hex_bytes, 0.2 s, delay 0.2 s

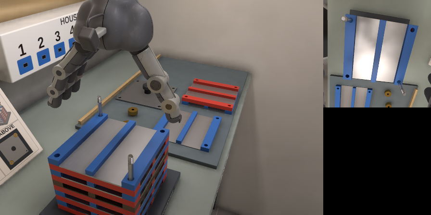R -68 240 418, -3 100 1, -96 -4 26, 152, tips 0 -101 171, 30 99 173, 0 99 173, -30 98 173. Base. Camera 462, 2 51 86, 100 -4 0

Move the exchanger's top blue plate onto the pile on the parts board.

8488107F87FA7FD832000800800800800800800800800800800800800800800800
